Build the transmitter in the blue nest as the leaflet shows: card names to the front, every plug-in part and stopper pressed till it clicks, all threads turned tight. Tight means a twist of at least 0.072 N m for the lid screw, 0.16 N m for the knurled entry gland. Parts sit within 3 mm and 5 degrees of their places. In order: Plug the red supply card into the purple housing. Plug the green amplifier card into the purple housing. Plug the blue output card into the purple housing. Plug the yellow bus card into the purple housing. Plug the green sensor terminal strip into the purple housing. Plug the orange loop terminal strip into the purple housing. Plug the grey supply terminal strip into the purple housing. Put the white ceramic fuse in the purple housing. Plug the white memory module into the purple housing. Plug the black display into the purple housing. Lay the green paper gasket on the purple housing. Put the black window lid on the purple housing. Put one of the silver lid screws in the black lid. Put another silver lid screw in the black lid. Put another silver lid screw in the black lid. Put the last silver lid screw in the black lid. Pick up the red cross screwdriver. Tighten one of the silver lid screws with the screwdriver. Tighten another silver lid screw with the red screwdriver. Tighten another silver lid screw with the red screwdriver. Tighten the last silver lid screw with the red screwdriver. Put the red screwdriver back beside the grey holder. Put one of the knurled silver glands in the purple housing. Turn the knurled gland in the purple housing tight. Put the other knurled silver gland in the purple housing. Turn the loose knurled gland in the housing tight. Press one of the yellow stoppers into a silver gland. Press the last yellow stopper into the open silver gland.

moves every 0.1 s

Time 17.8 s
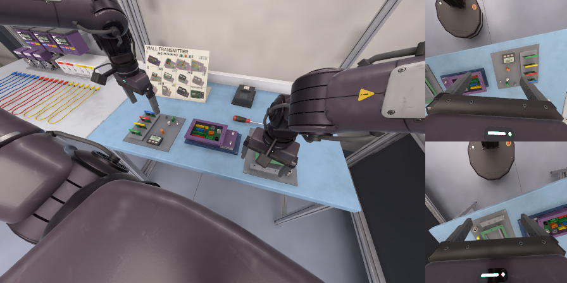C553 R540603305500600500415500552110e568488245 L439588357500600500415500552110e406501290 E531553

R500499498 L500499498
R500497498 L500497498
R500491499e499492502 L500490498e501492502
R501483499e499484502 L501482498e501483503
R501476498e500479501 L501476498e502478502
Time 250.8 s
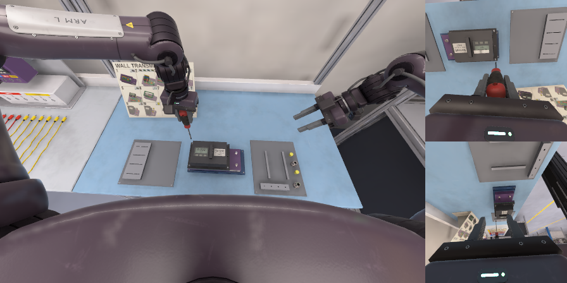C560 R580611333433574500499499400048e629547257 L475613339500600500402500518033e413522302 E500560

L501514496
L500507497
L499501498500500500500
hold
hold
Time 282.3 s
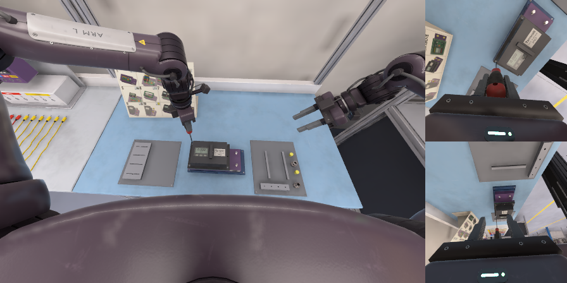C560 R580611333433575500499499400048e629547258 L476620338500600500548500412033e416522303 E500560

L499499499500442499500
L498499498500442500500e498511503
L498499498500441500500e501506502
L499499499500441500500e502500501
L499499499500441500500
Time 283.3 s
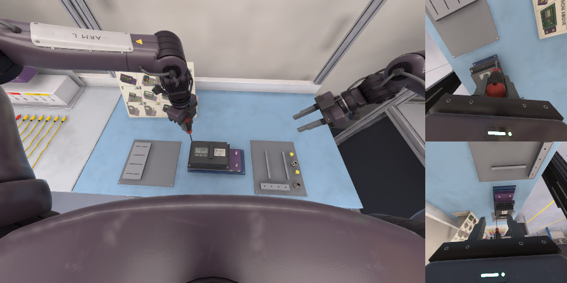C560 R580611333433575500499499400048e630547257 L476620338500600501539500592033e414526304 E500560

L499500498500441500500e502500501
L499499498500442500500
L499499498500442500500e501500501
L499500499500441499500e502499501
L499499499500441499500e503499501
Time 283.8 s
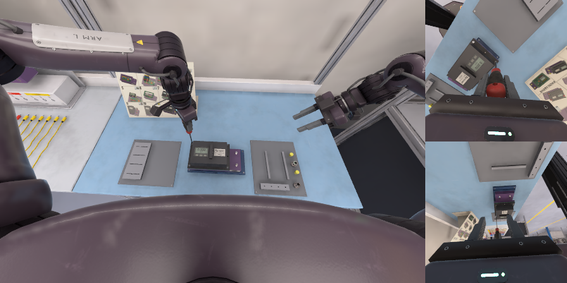C560 R580611333433574500499499400048e629547257 L475620338500600501434499575033e414526304 E500560

L499499498500441499500e502501501
L500499498500446500500
L499503498500469500500
L498506499500498500500
L498505499500527500500e504495500
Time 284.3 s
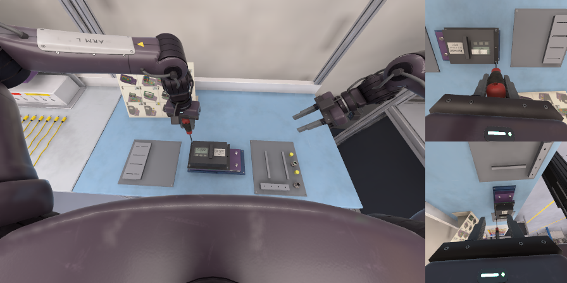C560 R580611333433574500499499400048e629547258 L476622337500600500401500517033e413528304 E500560

L498502499500548500500e507489499
L499500498500557501500
L499500499500559501500
L499500499500559500500
L498500499500559500500
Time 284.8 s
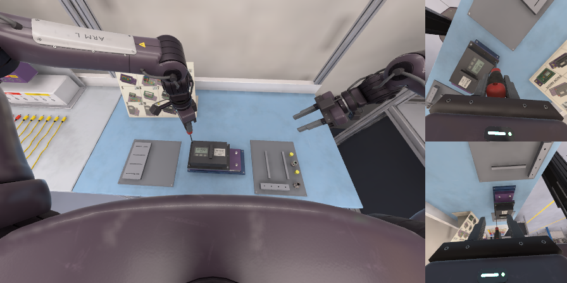C560 R580611333433574500499499400048e629547258 L475622338500600500463500593033e415523303 E500560

L499500499500559500500
L499500499500559500500e510488499
L499500498501559501500
L499500498501559501500
L499500499500559501500e506497501
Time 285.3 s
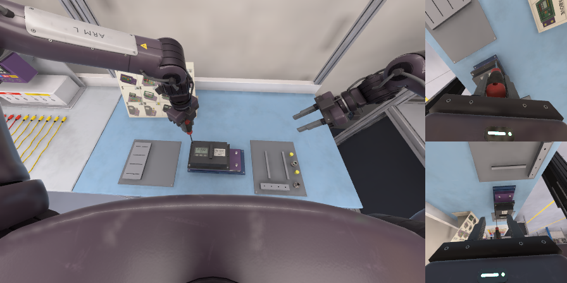C560 R580611333433574500499499400048e629547258 L476622338500600501568499573033e419516302 E500560

L499500499500559500500
L498500499500559500500e503501501
L499500499500559500500e501503502
L499500499500558501500e502501502
L499500499500559501500e503501502
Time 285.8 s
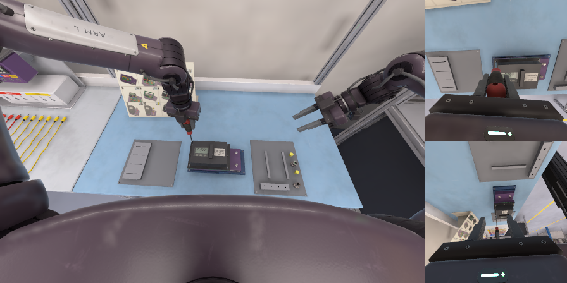C560 R580611333433575500499499400048e629547258 L476622338500600500596500471033e419516302 E500560

L499500499500559500500
L498500499500559500500e501502502
L499501498500560500500
L499501498500560500500e504499501
L499501498500560500500e501504502
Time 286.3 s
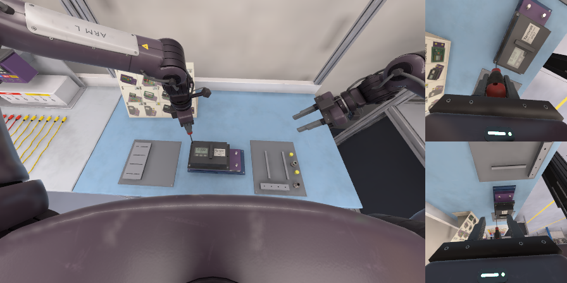C560 R580611333433574500499499400048e629547258 L476622338500600500516500401033e420515302 E500560

L499501498500556501500
L499501499500536500500
hold
hold
hold
hold
